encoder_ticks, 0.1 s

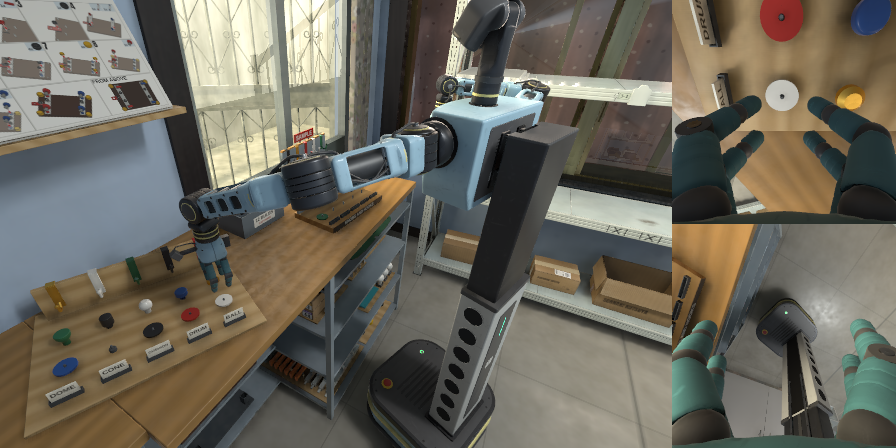R joints 124 84 -113 132 -80 96 1, 347 -300 271, 0 0 -100, -68 -73 0, 112, tips 19 -66 131, 19 66 131, -19 66 131, -19 -66 131. L joints 82 88 -104 68 -81 69 -28, 358 640 96, 0 0 -100, 99 -11 0, 39, tips 18 28 131, 19 -27 131, -19 -27 131, -19 27 131. Torso joints 826. Base. Camera -354 846 676, 64 -56 -52, -66 -75 0
3460,3003,762,3549,1137,3137,2059,112,19,-66,131,19,66,131,-19,66,131,-19,-66,131,2978,3055,860,2825,1123,2834,1729,39,18,28,131,19,-27,131,-19,-27,131,-19,27,131,826,0,0,2048

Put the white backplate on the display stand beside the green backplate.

3460,3003,762,3549,1137,3137,2059,112,19,-66,131,19,66,131,-19,66,131,-19,-66,131,2916,3015,826,2786,1175,2751,1714,39,19,28,131,19,-27,131,-19,-27,131,-19,26,131,826,0,0,2048
